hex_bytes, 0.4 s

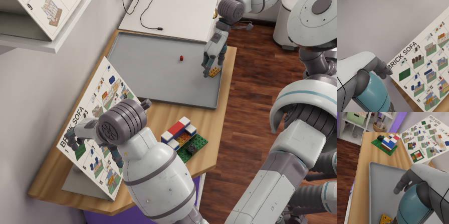R 198 1116 1246, 0 100 -1, -65 0 -76, 53, tips 22 8 153, 22 108 155, 9 55 93. L -189 879 630, 0 100 0, 87 0 -49, 119, tips 21 14 152, 30 -130 154, 6 -130 154. Base. Camera 1183, 0 75 66, 100 -1 0

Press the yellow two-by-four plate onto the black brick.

7536858E98027F97E18CD800800800800800800800800800800800800800800800000800800800800800800800800800800800800
